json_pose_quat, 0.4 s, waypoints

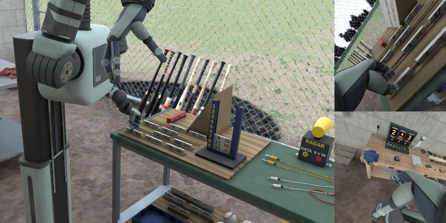R 398 -424 601, 48 -6 -88, -70 -63 -33, 81, tips 13 -10 103, 18 89 104, 3 90 105, -11 90 102. L 88 456 53, 1 0 -100, -37 -93 0, 23, tips 13 -22 105, 18 -57 105, 3 -57 105, -10 -57 102. Base. Camera 599 -1021 766, -22 90 -37, 96 26 7
{"right": {"position": [0.398, -0.424, 0.601], "rotation": [0.078, -0.873, 0.421, -0.235], "gripper": 0.081, "thumb": [0.013, -0.010, 0.103], "index": [0.018, 0.089, 0.104], "middle": [0.003, 0.090, 0.105], "ring": [-0.011, 0.090, 0.102]}, "left": {"position": [0.088, 0.456, 0.053], "rotation": [0.000, -0.982, 0.191, -0.003], "gripper": 0.023, "thumb": [0.013, -0.022, 0.105], "index": [0.018, -0.057, 0.105], "middle": [0.003, -0.057, 0.105], "ring": [-0.010, -0.057, 0.102]}, "base": [0.000, 0.000, 0.000]}

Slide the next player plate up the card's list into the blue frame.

{"right": {"rotation": [0.079, -0.873, 0.421, -0.235]}, "left": {"position": [0.088, 0.456, 0.030], "rotation": [0.000, -0.982, 0.191, -0.004], "gripper": 0.007, "thumb": [0.013, -0.030, 0.105], "index": [0.018, -0.049, 0.105], "middle": [0.003, -0.048, 0.105], "ring": [-0.010, -0.048, 0.102]}}
